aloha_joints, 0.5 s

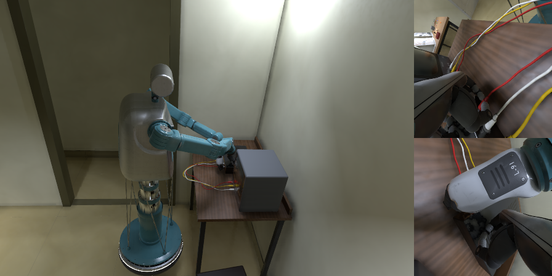R joints 72 -1 -98 49 59 -45 -30, 586 4 62, 42 -41 -81, 16 91 -38, 0, tips 17 39 106, 20 48 107, 7 45 63. L joints 52 16 -68 71 59 -57 -65, 505 52 23, 36 19 -91, 19 94 27, 1, tips 18 -35 107, 19 -56 108, 6 -46 63. Torso joints 365. Base. Camera -92 -1327 1149, 28 81 -51, 96 -27 8
[0.901, 0.288, -1.193, 1.232, 1.029, -0.997, -1.130, 0.01, 0.018, -0.035, 0.107, 0.019, -0.056, 0.108, 0.006, -0.046, 0.063, 1.263, -0.025, -1.712, 0.855, 1.023, -0.789, -0.528, 0.00, 0.017, 0.039, 0.106, 0.020, 0.048, 0.107, 0.007, 0.045, 0.063, 0.365, 0.000, 0.000, 0.000]

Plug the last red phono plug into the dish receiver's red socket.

[0.913, 0.271, -1.186, 1.191, 1.040, -0.994, -1.147, 0.00, 0.019, -0.050, 0.098, 0.022, -0.042, 0.099, 0.006, -0.046, 0.063, 1.249, -0.040, -1.721, 0.818, 1.026, -0.785, -0.546, 0.00, 0.020, 0.055, 0.097, 0.022, 0.037, 0.098, 0.007, 0.045, 0.063, 0.365, 0.000, 0.000, 0.000]
